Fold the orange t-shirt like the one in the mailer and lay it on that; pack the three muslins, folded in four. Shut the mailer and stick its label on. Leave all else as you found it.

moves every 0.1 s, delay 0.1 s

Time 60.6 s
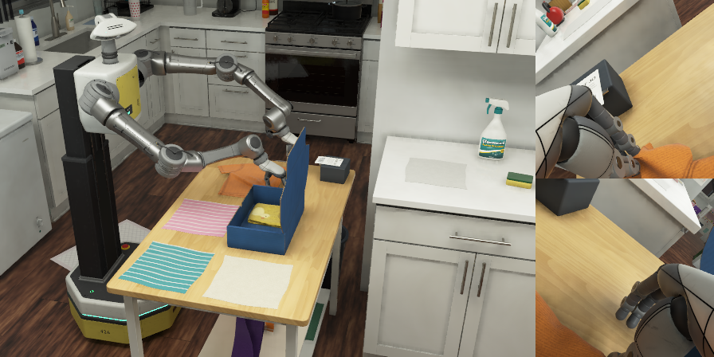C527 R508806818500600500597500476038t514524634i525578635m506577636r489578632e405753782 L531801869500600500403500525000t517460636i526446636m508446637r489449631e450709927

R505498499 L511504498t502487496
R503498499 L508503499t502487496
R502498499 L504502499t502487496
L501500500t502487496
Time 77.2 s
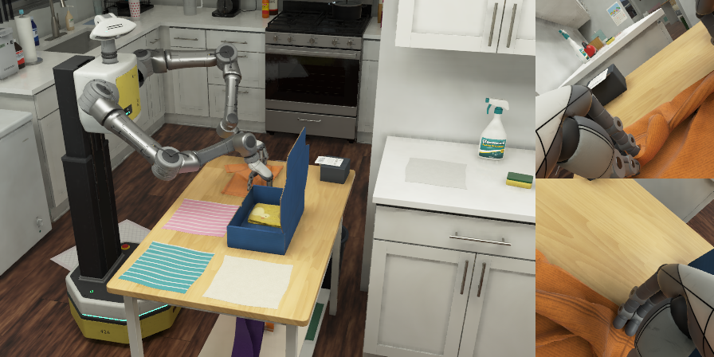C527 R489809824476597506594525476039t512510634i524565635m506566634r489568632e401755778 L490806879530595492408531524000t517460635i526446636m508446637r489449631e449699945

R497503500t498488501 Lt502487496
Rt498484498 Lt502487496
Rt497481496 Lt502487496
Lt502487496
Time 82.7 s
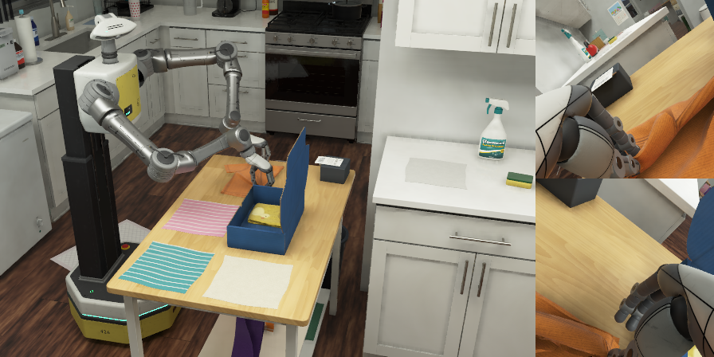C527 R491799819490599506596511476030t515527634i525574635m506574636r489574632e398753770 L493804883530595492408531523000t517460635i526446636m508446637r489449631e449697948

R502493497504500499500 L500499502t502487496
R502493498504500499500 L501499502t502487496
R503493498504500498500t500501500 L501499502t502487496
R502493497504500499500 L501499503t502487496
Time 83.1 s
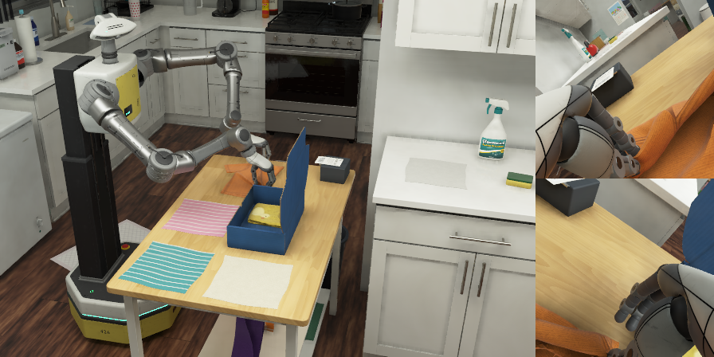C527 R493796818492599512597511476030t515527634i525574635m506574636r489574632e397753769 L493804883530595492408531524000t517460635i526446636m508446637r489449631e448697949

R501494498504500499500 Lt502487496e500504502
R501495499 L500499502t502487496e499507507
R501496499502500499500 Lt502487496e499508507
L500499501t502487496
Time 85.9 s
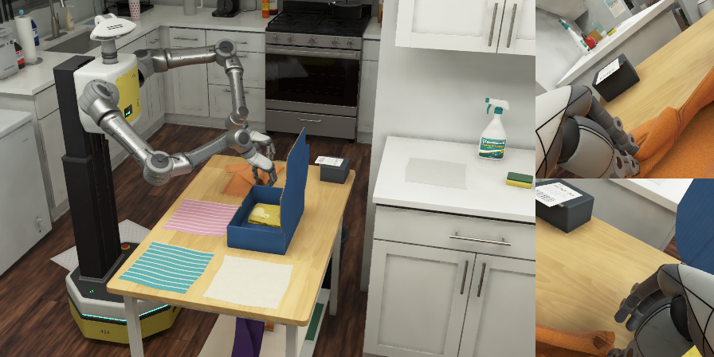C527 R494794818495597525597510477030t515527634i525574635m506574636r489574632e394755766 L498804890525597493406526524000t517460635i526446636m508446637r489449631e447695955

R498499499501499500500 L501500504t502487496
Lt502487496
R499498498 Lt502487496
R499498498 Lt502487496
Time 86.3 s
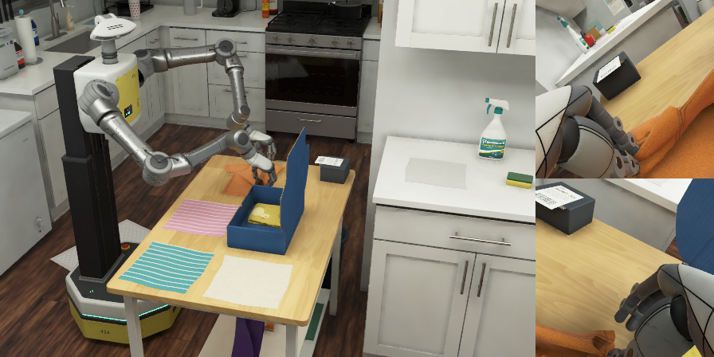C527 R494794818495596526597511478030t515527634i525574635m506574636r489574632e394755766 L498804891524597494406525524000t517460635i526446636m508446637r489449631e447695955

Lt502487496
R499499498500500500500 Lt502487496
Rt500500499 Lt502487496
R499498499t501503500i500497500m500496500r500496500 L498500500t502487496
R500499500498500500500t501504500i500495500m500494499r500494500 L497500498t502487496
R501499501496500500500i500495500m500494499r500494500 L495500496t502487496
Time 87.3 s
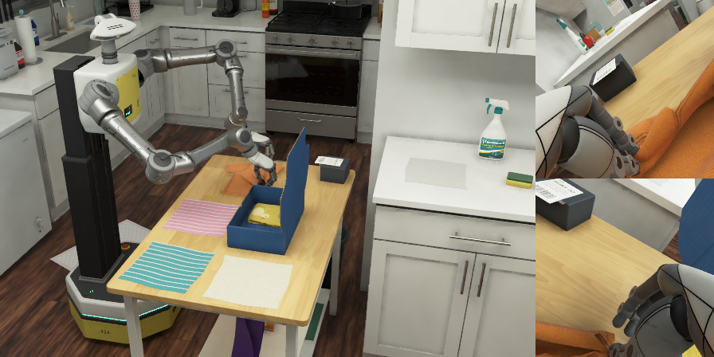C527 R495795819494598517597510476014t516534634i525565635m506564635r489563632e397753769 L495805886525597494406526524000t517460635i526446636m508446637r489449631e448696952

R503500504493500500500t501504500i500495500m500495500r500494499 L491500487499500499500t502487496
R503501505493500500500t501504500i500495500m500495500r500494500 L491501488500500499500t502487496
R503501505493500501500t501504500i500494500m500495500 L491500489500500499500t502487496
R503499504494500500500t501504500i500494500m500495500r500495500 L492499490t502487496
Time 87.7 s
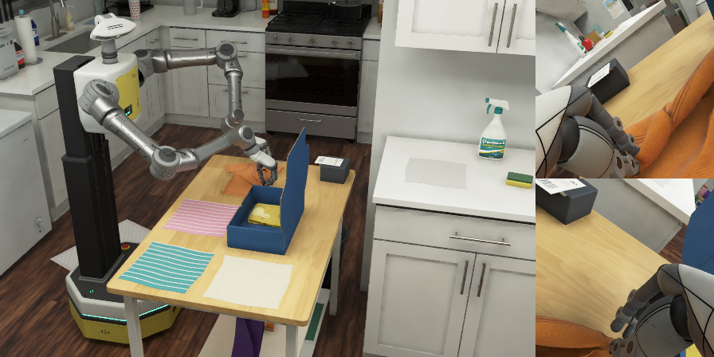C527 R497795820493600507597508475003t517539634i525558636m506557635r489556632e401751773 L492805881526596493407527524000t517460635i526446636m508445637r489449631e448698949

R502500503495500500500t501504500i500494499m500495500r500496500 L494500492500500499500t502487496
R501500502497499500500t501504501i499494499m500495500 L496500495t502487496
R500499501t501504500 L497499498t502487496
Rt501506500 Lt502487496
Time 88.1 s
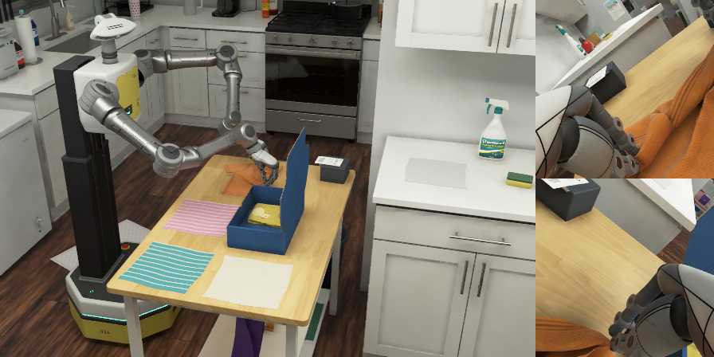C527 R498796820493600502597507476000t517542635i525553635m506552636r489552632e403750775 L491806879527596493407528524000t517460635i526446636m508445637r489449631e449699947

Rt501507499 Lt502487496
Rt501507499i500499499 Lt502487496
Rt501508498i499496499m500497499 Lt502487496
Rt501511496i498494498m500496498 Lt502487496
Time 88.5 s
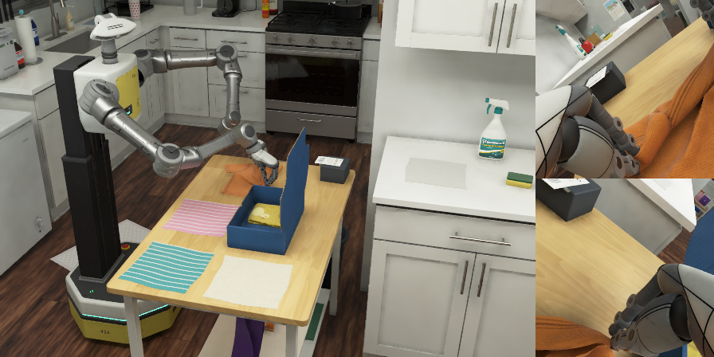C527 R498796821493600502597507476000t517545636i526555636m506553636r489552632e403750775 L491805879527596493407528524000t517460635i526446636m508445637r489449631e449699947

Rt501511496i498493498 Lt502487496
Rt501511496 Lt502487496
Rt501510497 Lt502487496
Rt501510497m500497498 Lt502487496
R498500500500500501500t500503498i499500500m500503499r500505500 Lt502487496
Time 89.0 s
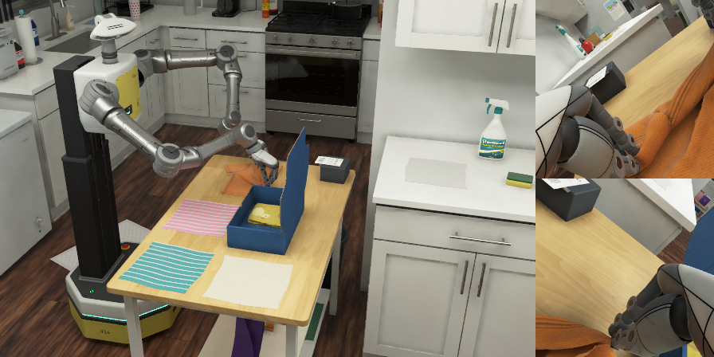C527 R498796821493600502597507476000t517545635i526554636m506552636r489552632e403750775 L491805879527596493407528524000t517460635i526446636m508445637r489449631e449699947

R496501501500500502500t499494499i500509501m500513502r500515501 Lt502487496
R495502502500500502500t498488499i500513500m500515500r500516500 Lt502487496
R494503502501500503500i500513500m500512500 Lt502487496
R494503502501501503500i500509499m500506499 Lt502487496
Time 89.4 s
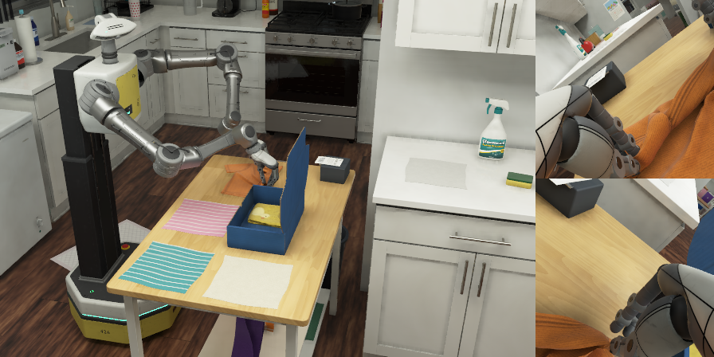C527 R496797821490599503596511476014t516535634i525564636m507567636r489568632e403751775 L491805879527596493407528524000t517460635i526446636m508445637r489449631e449699947

R494502502501501503500i500504499 Lt502487496
R495502502500500502500r500501500 Lt502487496
R496501501 Lt502487496
R498500500500500501500 Lt502487496
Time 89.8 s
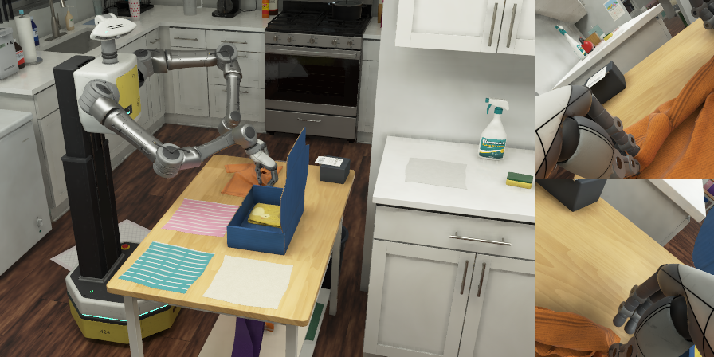C527 R495798822487599503596514475020t516533634i525568635m507569636r489569632e403751776 L491805879527596493407528524000t517460635i526446636m508445637r489449631e449699947

Lt502487496
Lt502487496
Lt502487496
Lt502487496
Lt502487496
R498499500t500502500i500498500m500497499r500497500 Lt502487496
R496500501t500504499m500498499r500495500 Lt502487496
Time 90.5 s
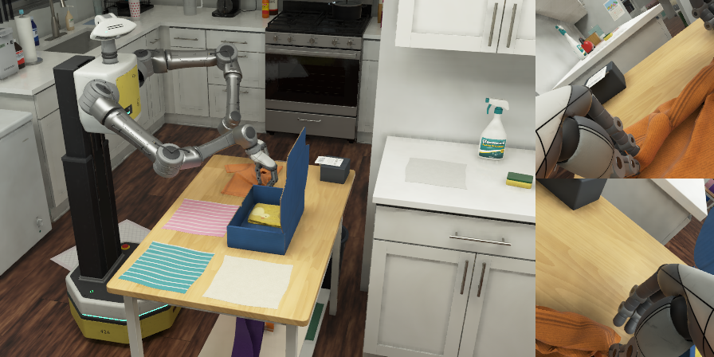C527 R495798822486599503596514475019t516533634i525568635m507568635r489569632e403751776 L491805879527596493407528524000t517460635i526446636m508445637r489449631e449699947

R494501502500500501500t500500501i500501500m500499500r500497500 Lt502487496
R493503503t500501500i500499500 Lt502487496
R492504503501500501500t501509497i499495498m500497499r500497500 Lt502487496
R491505503501500502500t500501500i500499500m500499500r500501500 Lt502487496
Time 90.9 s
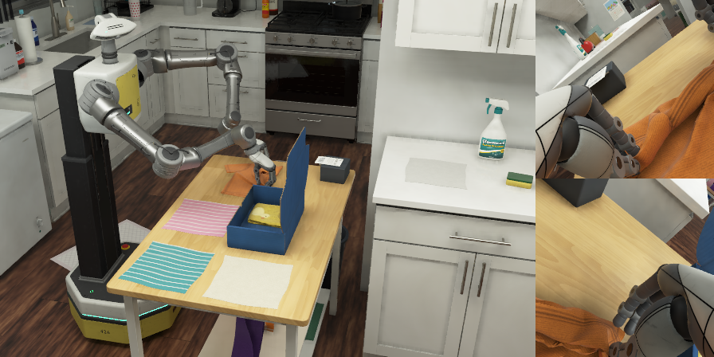C527 R492800823485599504596516475013t516537634i525565635m507567635r489565632e402752776 L491805879527596493407528524000t517460635i526446636m508445637r489449631e449699947

R491505503 Lt502487496
R492506503500500502500 Lt502487496
R493506502500500502500 Lt502487496
R494507502501500502500 Lt502487496
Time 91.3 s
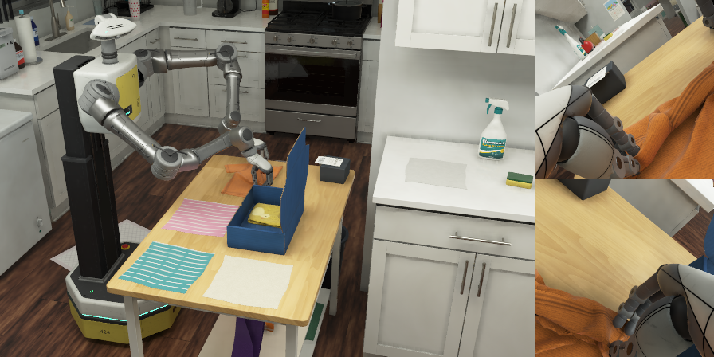C527 R489803824482598504595519475015t516535634i525566635m507566635r489566632e401754776 L491805879527596493407528524000t517460635i526446636m508445637r489449631e449699947

R494507502501500502500 Lt502487496
R495507501 Lt502487496
R496508501500500501500 Lt502487496
R497508501 Lt502487496
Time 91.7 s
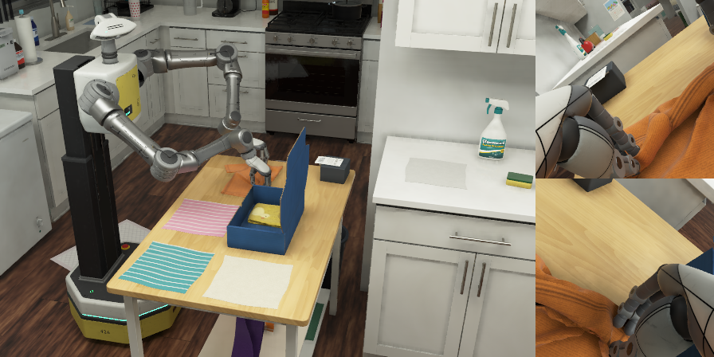C527 R487806825480598505595521476015t516535634i525566635m507566635r489566632e400756776 L491805879527596493407528524000t517460635i526446636m508445637r489449631e449699947

R498508500 Lt502487496
R498508500 Lt502487496
R498508500e501500502 Lt502487496
R498507500 Lt502487496
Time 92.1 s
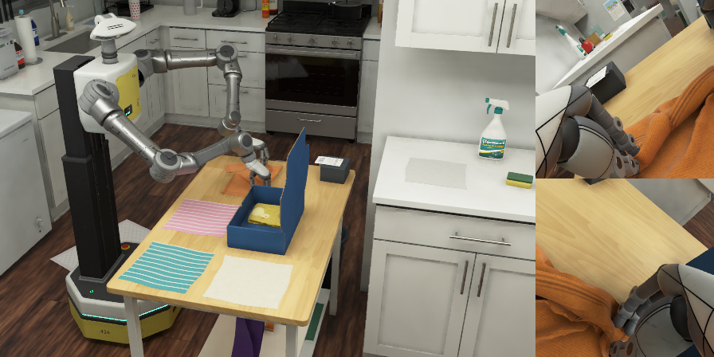C527 R487809825480598505595521476014t516535634i525565635m507565635r489566632e399756777 L491805879527596493407528524000t517460635i526446636m508445637r489449631e449699947

R498507500 Lt502487496
Ri500502501 Lt502487496
Lt502487496
Rm500503502 Lt502487496
Ri500504502 Lt502487496
Rt498489499i500509501m500508501 Lt502487496
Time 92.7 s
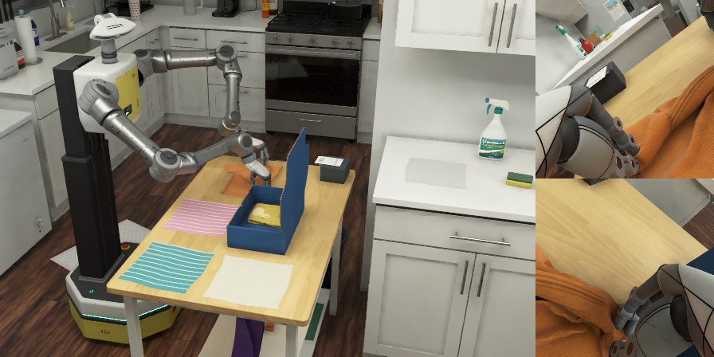C527 R487809825481598505595520476013t516535635i524563635m506564634r489566632e399756777 L490805879527596493407528524000t517460635i526446636m508445637r489449631e449699947

Rt496476500 Lt502487496
Rt495470501 Lt502487496
Rt496475501 Lt502487496
Rt496473498 Lt502487496
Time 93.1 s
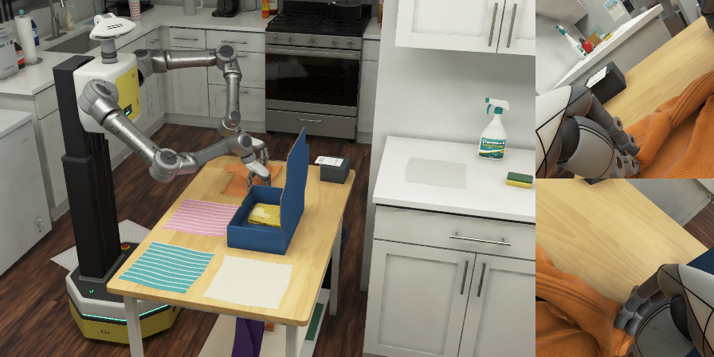C527 R487810825480598505595520476034t512514636i524563633m506566632r489566632e399757777 L490805879527596493407528524000t517460635i526446636m508445637r489449631e449699947

Rt495469495 Lt502487496
Rt496468493 Lt502487496
Rt496471491 Lt502487496
Rt497476492 Lt502487496
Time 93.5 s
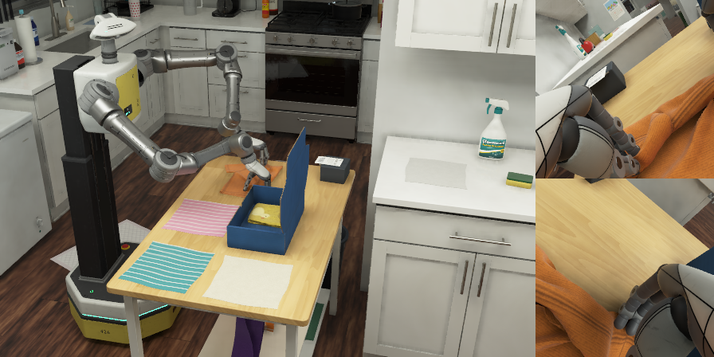C527 R487810825480598505595520476057t509492633i524563633m506566633r489566632e399757777 L491805879527596493407528524000t517460635i526446636m508445637r489449631e449699947

Rt497478492 Lt502487496
Rt497478490 Lt502487496
Lt502487496
Rt498482491 Lt502487496
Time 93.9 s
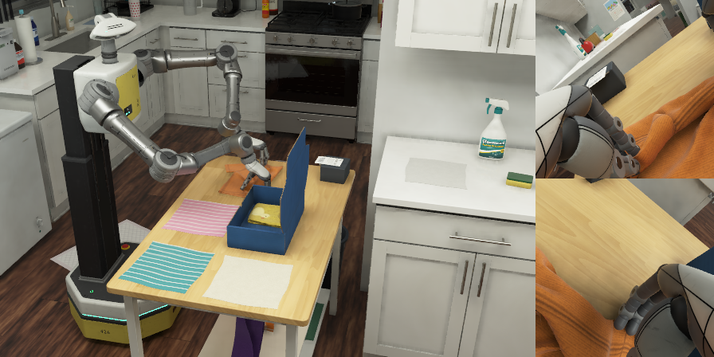C527 R487810825480598505595521476066t508482630i524563633m506566632r489566632e399757777 L491805879527596493407528524000t517460635i526446636m508445637r489449631e449699947

Lt502487496
Lt502487496
Lt502487496
Lt502487496
Lt502487496
Lt502487496
Lt502487496
Lt502487496
Lt502487496
Lt502487496
Lt502487496
Lt502487496
Rt501511504i501510503m500508503r500508500 Lt501488496i498506498m499505497r500499501
R497501500t502515504 Lt500495498i499499500m499498498r500493501
Rt502514503 L498499500t499506499i500487501m499489498r500485501
